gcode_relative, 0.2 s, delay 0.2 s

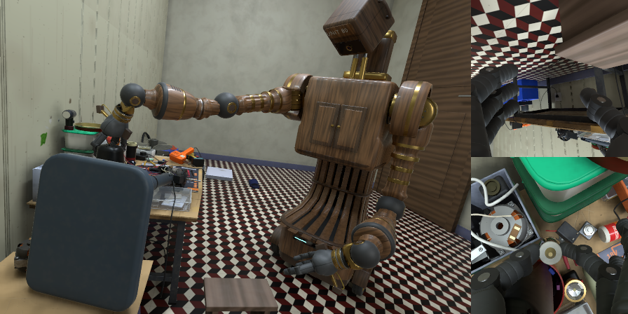R 764 -566 496, 16 -47 -87, -93 -37 3, 17, tips 0 -18 144, 23 78 145, 0 17 146, -23 78 145. L 417 50 226, 5 -80 -60, 99 -4 14, 70, tips 0 44 144, 23 -42 147, 0 -43 147, -23 -43 146. Camera 1212 332 731, -79 -58 -20, -61 78 15

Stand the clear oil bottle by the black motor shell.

T1 G91 G1 X0.0 Y0.0 Z0.0 A0.0 B0.0 C0.0 S25.2
T1 M100 (thumb) 0.0 -3.2 0.3
T1 M100 (middle) 0.0 2.9 0.4
T2 G91 G1 X0.0 Y0.0 Z0.0 A0.0 B0.0 C0.0 S70.0
